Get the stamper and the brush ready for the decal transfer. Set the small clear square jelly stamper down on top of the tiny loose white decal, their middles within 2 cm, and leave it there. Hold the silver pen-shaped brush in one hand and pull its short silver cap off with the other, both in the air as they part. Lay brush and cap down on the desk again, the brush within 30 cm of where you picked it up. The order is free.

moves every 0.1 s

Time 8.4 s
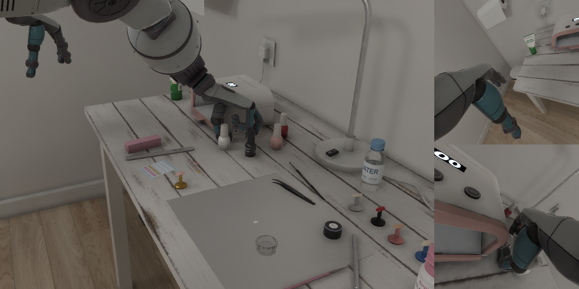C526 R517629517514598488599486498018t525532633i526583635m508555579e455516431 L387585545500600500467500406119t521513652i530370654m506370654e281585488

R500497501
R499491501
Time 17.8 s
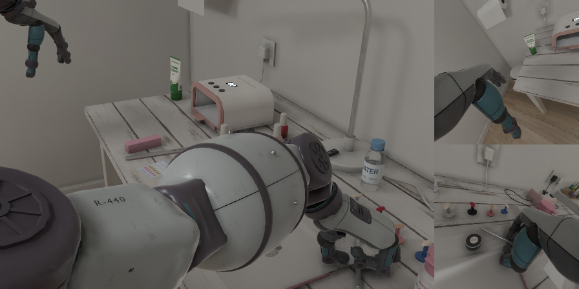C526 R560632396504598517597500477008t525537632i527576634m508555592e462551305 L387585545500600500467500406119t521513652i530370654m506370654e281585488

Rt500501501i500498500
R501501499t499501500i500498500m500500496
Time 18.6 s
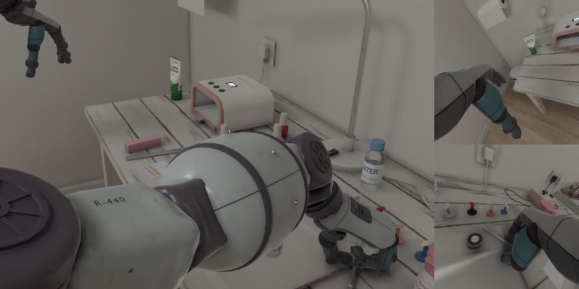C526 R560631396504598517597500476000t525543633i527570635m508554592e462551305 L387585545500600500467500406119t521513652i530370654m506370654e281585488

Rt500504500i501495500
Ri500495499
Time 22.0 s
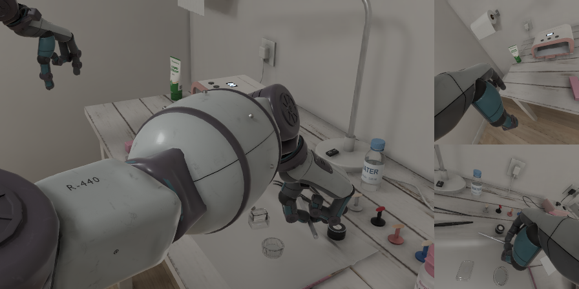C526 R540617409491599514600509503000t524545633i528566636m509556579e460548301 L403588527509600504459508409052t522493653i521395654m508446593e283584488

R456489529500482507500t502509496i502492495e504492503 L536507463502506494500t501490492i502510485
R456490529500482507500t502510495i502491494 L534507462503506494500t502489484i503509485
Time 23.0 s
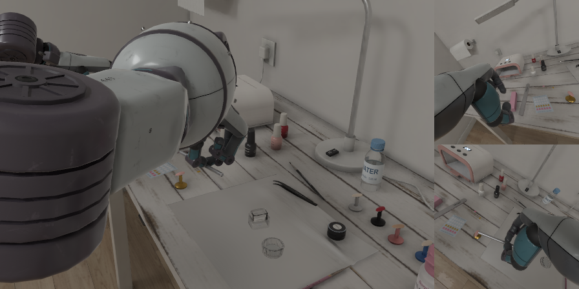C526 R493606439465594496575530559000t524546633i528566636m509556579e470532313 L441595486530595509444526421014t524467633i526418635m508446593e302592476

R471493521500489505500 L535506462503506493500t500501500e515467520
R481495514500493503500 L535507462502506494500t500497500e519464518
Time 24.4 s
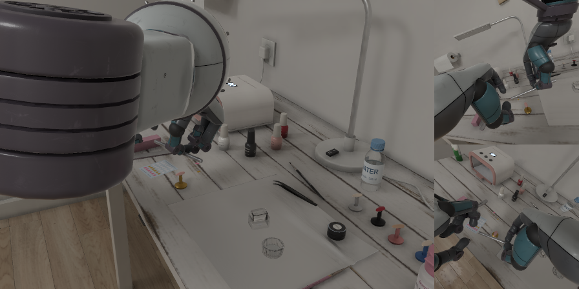C526 R484604446461592492565534568000t524546633i528566636m509556579e473525320 L465600462543590510438537430013t524465633i526418635m508446593e318573481

L518507492e515500490
L516509494e513500491
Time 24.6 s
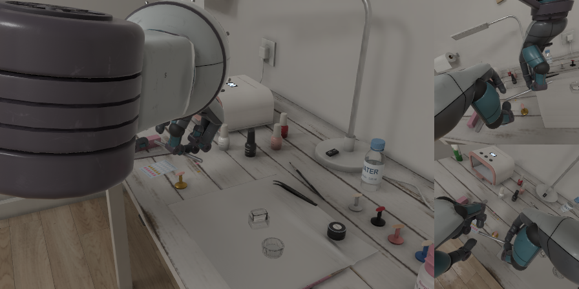C526 R484604446461592491565534568000t524546633i528566636m509556579e473525320 L469602460543590510438537430013t524465633i526418635m508446593e321573479

L512508496
L505506498
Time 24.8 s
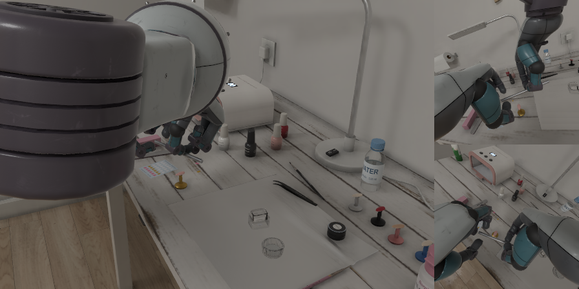C526 R484604446461592491565534568000t524546633i528566636m509556579e473525320 L472604459543590510438537431013t524465633i526418635m508446593e323573477

L502502499
hold
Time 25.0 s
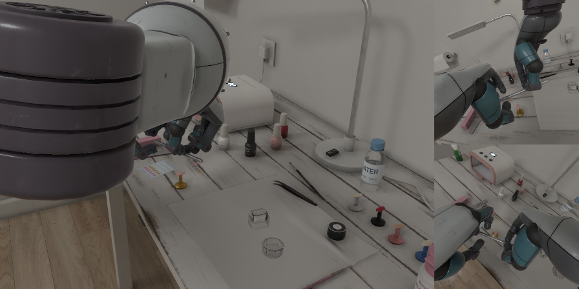C526 R484604446461592491565534568000t524546633i528566636m509556579e473525320 L472604459543590510438537431013t524465633i526418635m508446593e323573477

hold
hold
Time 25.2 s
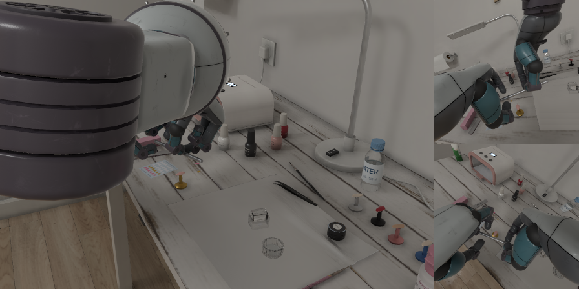C526 R484604446461592492565534568000t524546633i528566636m509556579e473525320 L472604459543590510438537431013t524465633i526418635m508446593e323573476

Lt500496500i501504500
Lt500495500
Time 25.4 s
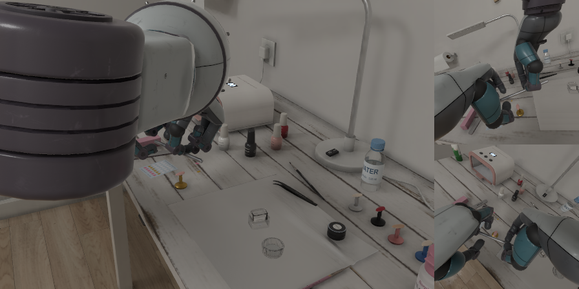C526 R484604446461592492565534568000t524546633i528566636m509556579e473525320 L472604459543590510438537431012t524465633i526419635m508446593e323573476

Li501504500
Li500504500
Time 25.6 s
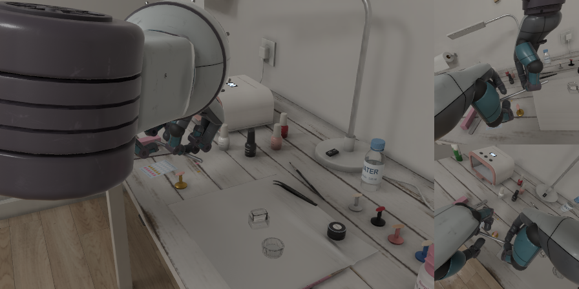C526 R484604446461592492565534568000t524546633i528566636m509556579e473525320 L472604459543590510438537431007t524461633i527422635m508446593e323573477

Li500504500
Lt500499500i500504500
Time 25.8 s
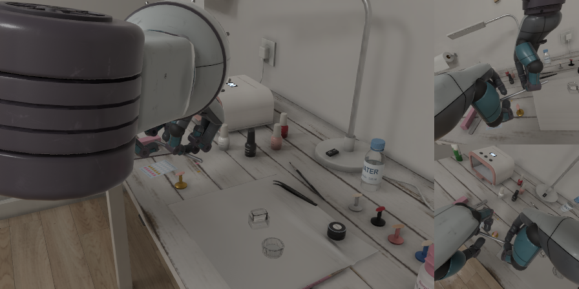C526 R484604446461592492565534568000t524546633i528566636m509556579e473525320 L472604459543590510438537431005t524460633i527424635m508446593e323573477

Lt500497500i501504500
Lt500496500i501504500
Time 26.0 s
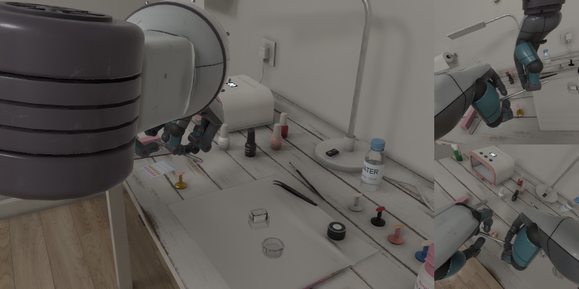C526 R484604446461592492565534568000t524546633i528566636m509556579e473525320 L472604459543590510438537431003t524460633i527427635m508446593e323573477

Li500504500
Lt500496500i500504500
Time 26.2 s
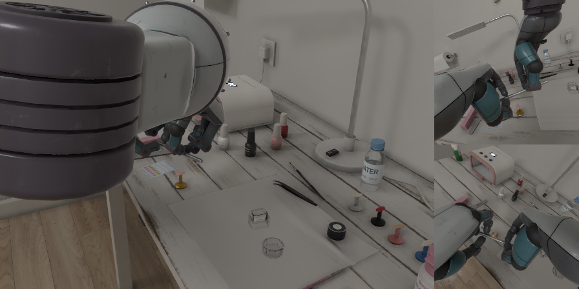C526 R484604446461592492565534568000t524546633i528566636m509556579e473525320 L472604459543590510438537431000t524457633i527429635m508446593e323573477

Lt500496500i500504500
Lt500496500i501504500
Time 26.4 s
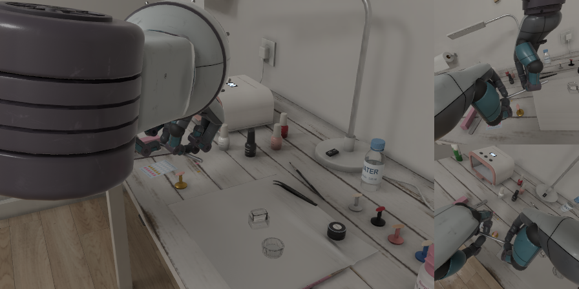C526 R484604446461592492565534568000t524546633i528566636m509556579e473525320 L472604459543590510438537431000t524455633i527431635m508446593e323573477

Lt500499499i500502499
Lt501497497i501504497m500500497
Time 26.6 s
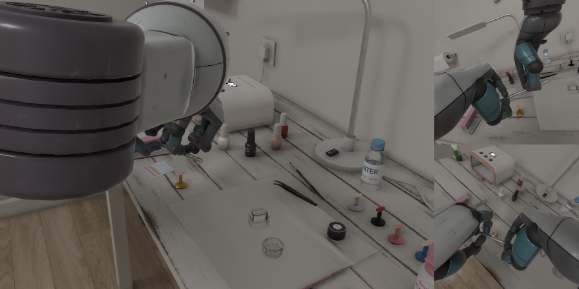C526 R484604446461592492565534568000t524546633i528566636m509556579e473525320 L472604459543590510438537431000t524455634i528432636m508446593e323573477

Lt500498498i500502498m500500496
Lt500497499i500503499
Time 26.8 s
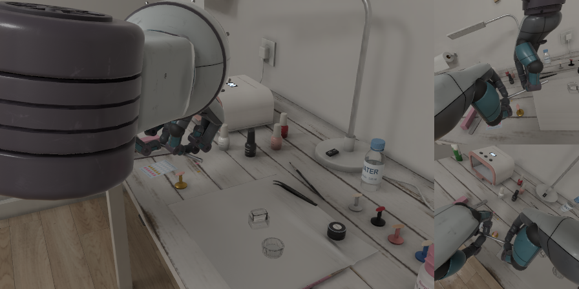C526 R484604446461592491565534568000t524546633i528566636m509556579e473525320 L472604459543590510438537431000t525454632i528432635m508446590e323573477

L498500501t500496499m500500497
L495500504i501504499m500500497
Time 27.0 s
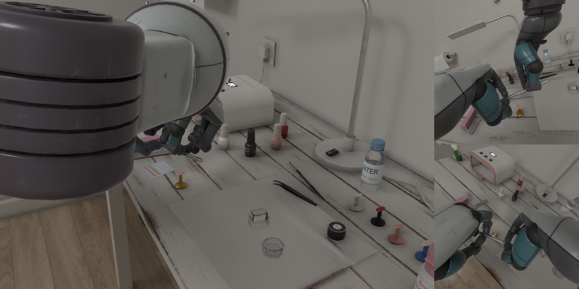C526 R484604446461592492565534568000t524546633i528566636m509556579e473525320 L472604459543590510438537431000t525454633i527432635m508446589e323573477

L493500507t500496498i501505498m500500497
L491500508t500495498i501506497m500500497
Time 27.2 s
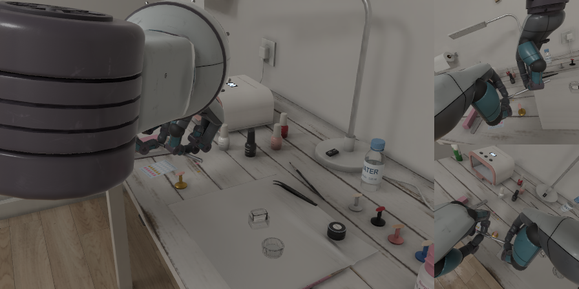C526 R484604446461592491565534568000t524546633i528566636m509556579e473525320 L471604461543590510438537431000t524454633i528432636m508446587e322574478

L488500511t501494498e487499510
L484501514i501507496m500499498e483498513
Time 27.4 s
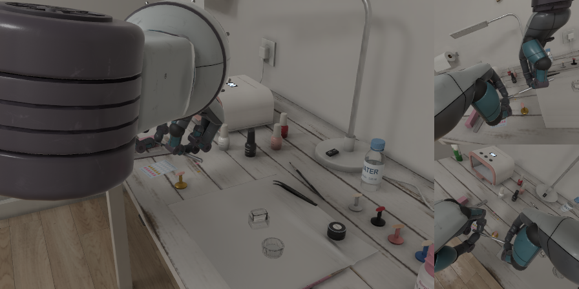C526 R484604446461592492565534568000t524546633i528566636m509556579e473525320 L468604463543590510439537430000t524454633i527432636m508446585e319574479

L485500514t501493497m500499498
L488500512
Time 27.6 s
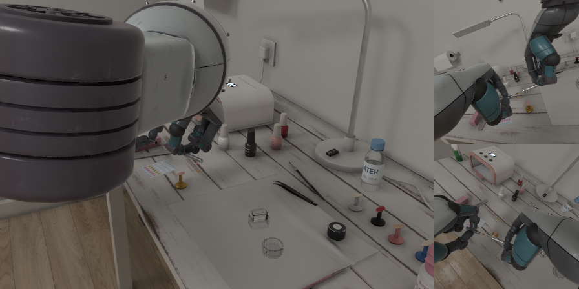C526 R484604446461592492565534568000t524546633i528566636m509556579e473525319 L465604466543590510439537430000t524454633i527432636m508445584e315573482

L493499506t501492496i502508495m500500498
hold
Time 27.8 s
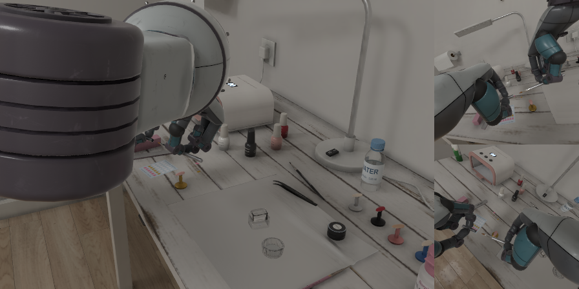C526 R484604446461592492565534568000t524546633i528566636m509556579e473525319 L463604467543590510439537430000t524454633i527432636m508445583e314574483

L500500500t501491496i502509495m500500498
hold
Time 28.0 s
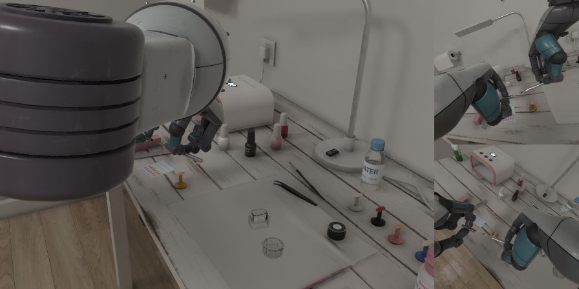C526 R484604446461592492565534568000t524546633i528566636m509556579e473525320 L463604468543590510438537430000t524454633i528432636m508445582e313574483

Lt501490495i501511494m500500498
R502501498500502499500 L499501504
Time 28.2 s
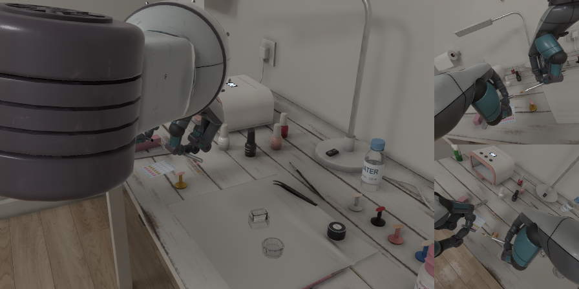C526 R484604446461592492565534568000t524546633i528566636m509556579e473525320 L463604468543590510438537430000t524454633i527432636m508445581e313574483

R505501496500504499500 L498503510499500501500
R511502492499508498500 L496506522497500503500e493493508
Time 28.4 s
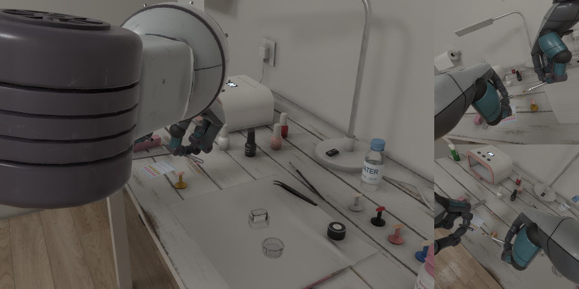C526 R485604445461592493567534566000t524546633i528566636m509556579e473526318 L463605469543590509438537430000t524454633i527432636m508445580e313574484

R517503488499513498500 L494509534496500505500m500499499e491489511
R521505484499516497500 L491512544495500506500e489487513
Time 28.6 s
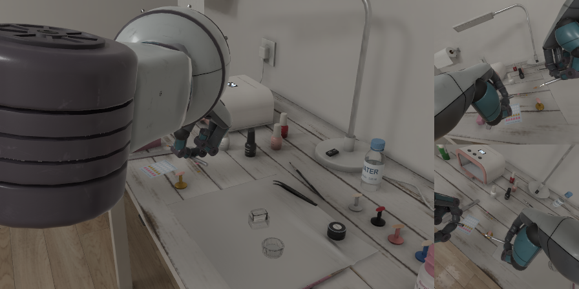C526 R488605443462592495573533559000t524546633i528566636m509556579e472529316 L461607476540592507437532429000t524454633i527432636m508445580e311571486

R523505482499518496500 L490514549494500507500e489482515
R523505482499519496500 L491513551493500507500e492477516
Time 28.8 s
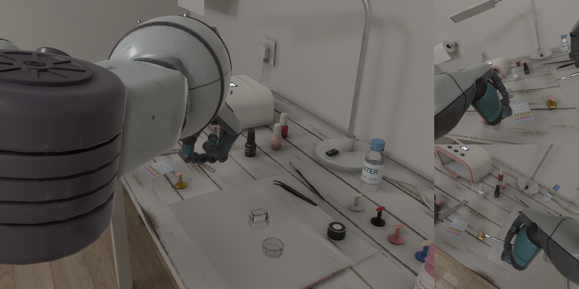C526 R493606439464593500581532549000t524546633i528566636m509556579e470533313 L459610486535594503436526428000t524454633i527432636m508444579e309568489

R524505482499519496500 L490513551493500507500e494479514
R524505482499518496500 L490513551494500507500e496484510
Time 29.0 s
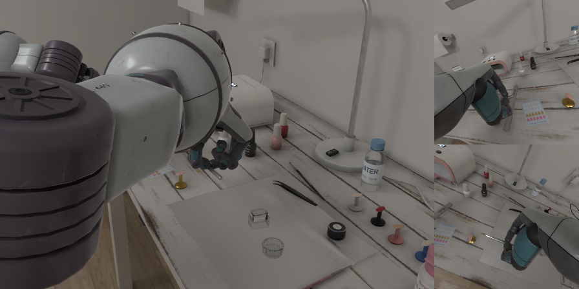C526 R498607435467594504588530537000t524546633i528566636m509556579e468536310 L457613497530596498435519427000t524454633i527432636m508444579e308563492

R524505482498518496500 L490513551494500507500e500486507
R524505482498519496500 L490514551493500507500e503487504
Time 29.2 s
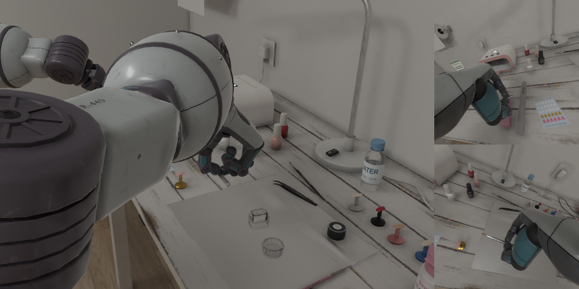C526 R503608431470595508593528525000t524546633i528566636m509556579e467538309 L455616508524597494434512426000t524454633i527432636m508444579e308560493

R524504483499519496500 L491515551493500507500e508482504
R524505482499519496500 L492519542495500506500e510487501
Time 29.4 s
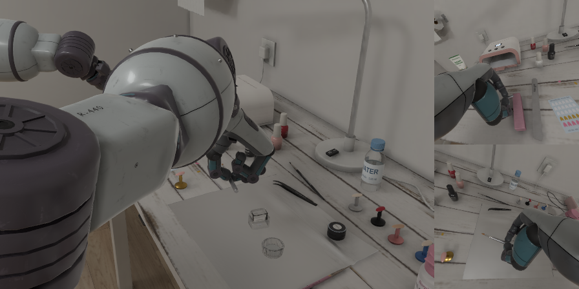C526 R509609428473596511596525511000t524546633i528566636m509556579e466539307 L453619518519598489433505426000t524454633i527432636m508444579e309557494

R524506482498519496500 L495524529497500504500e510499496
R523505482498519496500 L497526515e507507493
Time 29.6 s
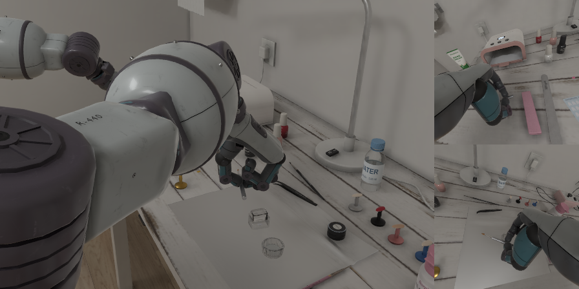C526 R514610424478596514597523497000t524546633i528566636m509556579e466540307 L451624525516598486433500426000t524454633i527432636m508444579e312556493

R523505483498519496500 L499523506
R524504483498519495500 L500516501
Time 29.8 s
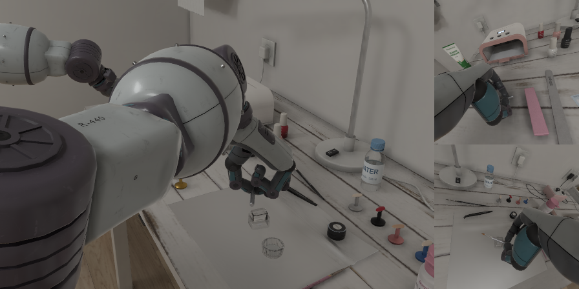C526 R519611420482597516596520483000t524546633i528566636m509556579e466540307 L451629527515598486433500426000t524454633i527432636m508444579e313558492

R524504483499519495500 L500512499
R523505483499519496500 L499508499
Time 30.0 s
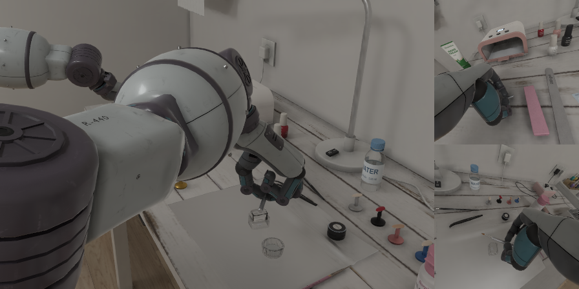C526 R524612416488598517594517470000t524546633i528566636m509556579e466540307 L451630527516598486433500426000t524454633i527432636m508444579e313559491

R524506483498519496500
R525505484498519496500
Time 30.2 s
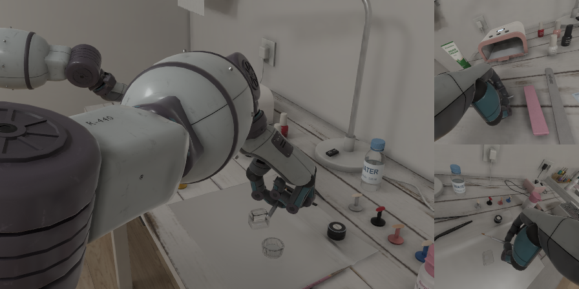C526 R529613413493598518589514457000t524546633i528566636m509556579e467539309 L451630527516598486433501426000t524454633i527432635m508444579e313559491

R524506484498519496500
R524506484499519496500
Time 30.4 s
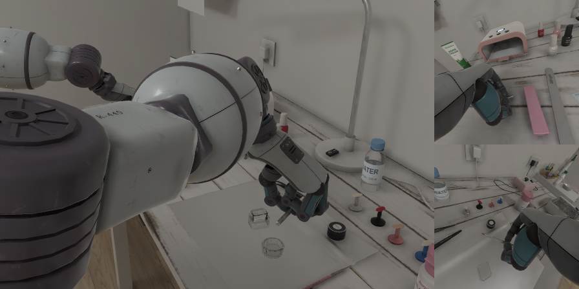C526 R534614409498598517583512445000t524546633i528566636m509556579e468538310 L451630527516598486433501426000t524454633i527432635m508444579e313559491

R524505484499519496500e508485512
R524505484498519497500
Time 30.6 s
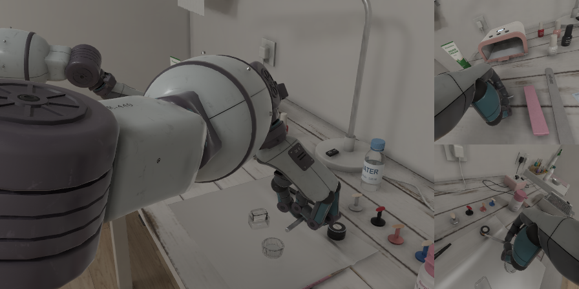C526 R540615405503598517574510434000t524546633i528566636m509556579e469536313 L451630527516598487433501426000t524454633i527432635m508444579e313559491

R524505484498518497500
R524505485499518496500
